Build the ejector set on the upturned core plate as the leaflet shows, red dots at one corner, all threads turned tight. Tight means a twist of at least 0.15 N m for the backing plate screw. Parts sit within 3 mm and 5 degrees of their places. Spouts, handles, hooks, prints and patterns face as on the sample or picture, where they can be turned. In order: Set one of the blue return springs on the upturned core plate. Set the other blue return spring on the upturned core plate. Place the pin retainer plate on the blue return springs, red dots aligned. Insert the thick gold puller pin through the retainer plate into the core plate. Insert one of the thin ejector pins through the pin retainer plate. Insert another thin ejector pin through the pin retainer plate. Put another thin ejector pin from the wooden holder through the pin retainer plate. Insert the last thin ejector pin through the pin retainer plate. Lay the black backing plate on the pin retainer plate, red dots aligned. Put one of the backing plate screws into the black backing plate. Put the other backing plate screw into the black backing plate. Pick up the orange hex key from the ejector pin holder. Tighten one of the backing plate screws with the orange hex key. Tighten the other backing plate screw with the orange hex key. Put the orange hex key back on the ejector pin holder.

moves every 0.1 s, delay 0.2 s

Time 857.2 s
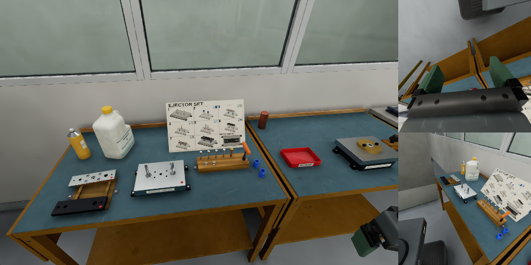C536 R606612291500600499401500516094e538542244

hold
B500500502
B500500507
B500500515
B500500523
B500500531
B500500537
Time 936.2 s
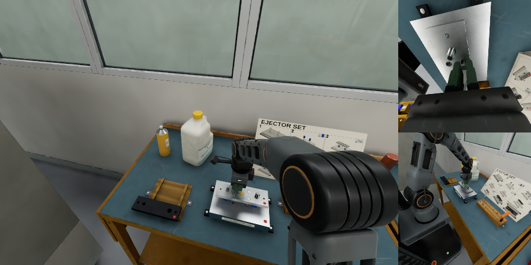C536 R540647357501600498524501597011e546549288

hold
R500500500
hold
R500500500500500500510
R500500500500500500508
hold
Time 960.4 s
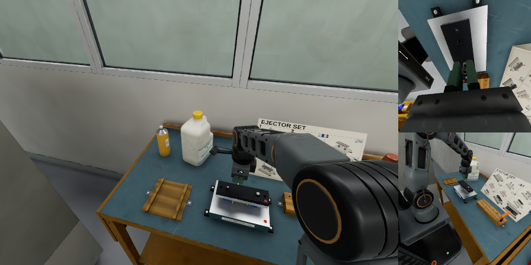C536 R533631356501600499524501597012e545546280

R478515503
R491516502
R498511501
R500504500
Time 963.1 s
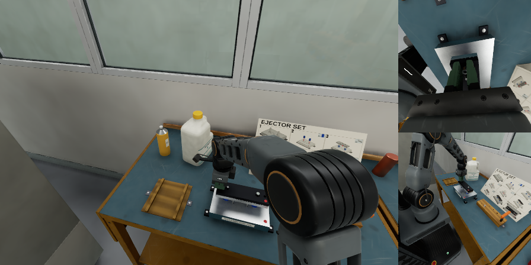C536 R523643357500600499524501597017e541549287

hold
hold
R503491500500500500503
R508482499
R524483496
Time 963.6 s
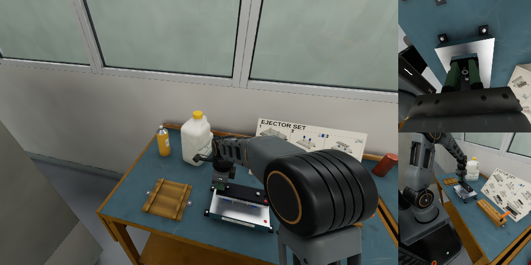C536 R523642357500600499524501597019e541549286

R539490494
R548496493
R551499492
R552501492
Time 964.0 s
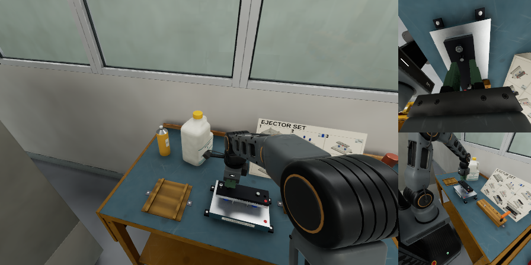C536 R535637356500600499524501597022e545547283

R552503492
R551505492
R550505492
R550507492500500499500
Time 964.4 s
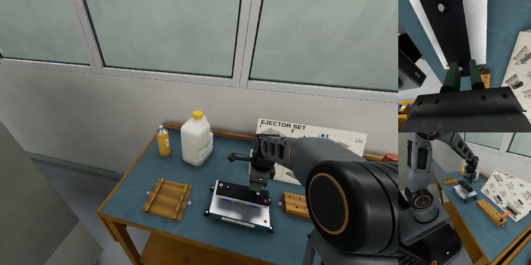C536 R559638352500600499524501597022e553545279

R551508492
R550509492
R551510492
R550512492
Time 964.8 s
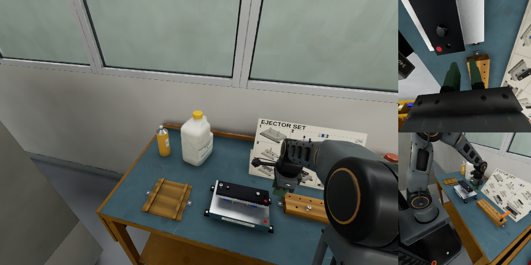C536 R578640349500600499524501597022e557546280

R549514493
R547518493
R543522494
R531526496
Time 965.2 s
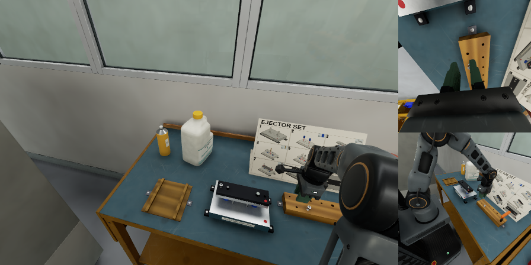C536 R601647346500600499524501597022e568550284

R518528498
R507524499
R502517500
R500509500
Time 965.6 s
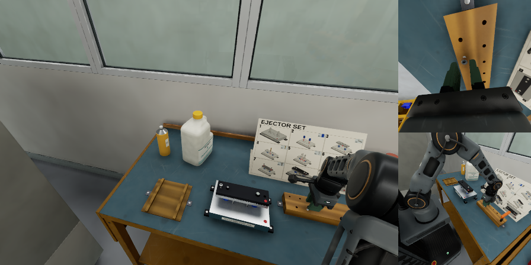C536 R610657345500600499524501597022e574554288

hold
hold
R500500500500500500485
hold
hold
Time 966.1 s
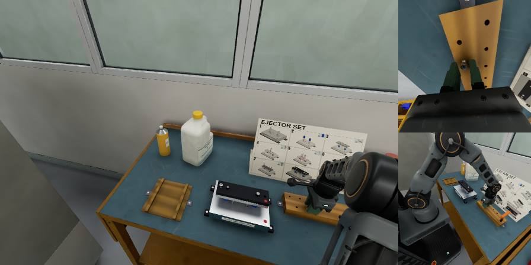C536 R611660345500600499524501597022e575555290

hold
hold
hold
hold
hold
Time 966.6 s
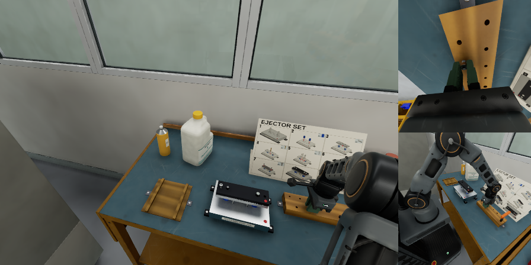C536 R611660345500600499524501597012e575555290

R499490500500500500504
R497480500
R486472501
R473471502
R463472502
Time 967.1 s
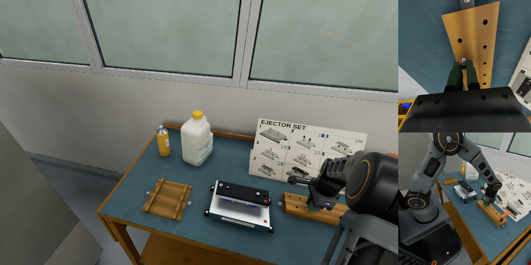C536 R610655345500600499524501597012e572552287

R457475502
R455478502
R455480502
R454481502
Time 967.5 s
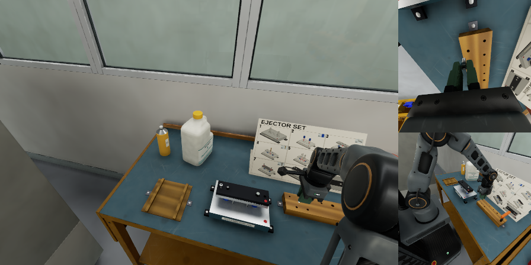C536 R594643345501600499524501597012e562547280

R454483503
R457488503
R464493502
R476502501
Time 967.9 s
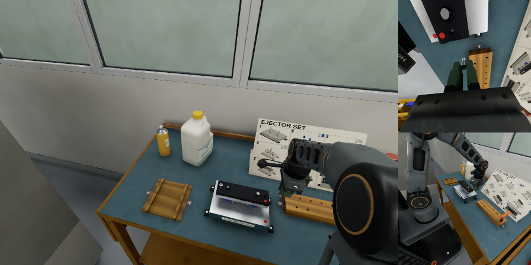C536 R574636346501600499524501597012e555544274

R488510501
R496510501
hold
hold
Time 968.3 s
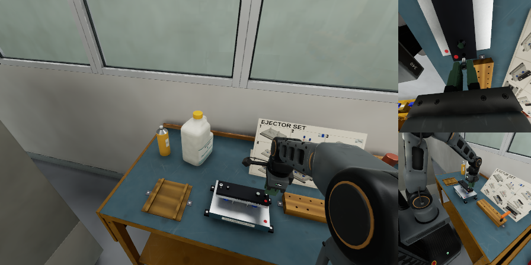C536 R565637347501600499524501597012e554544275

hold
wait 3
R501501500
R501503500501500501500
R501504500
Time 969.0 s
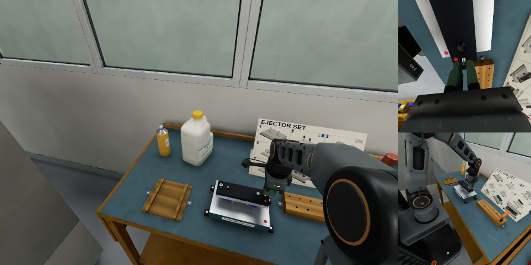C536 R565638347500600499524501597012e554544275

R500504500
R500504500
R500505500
R500509500
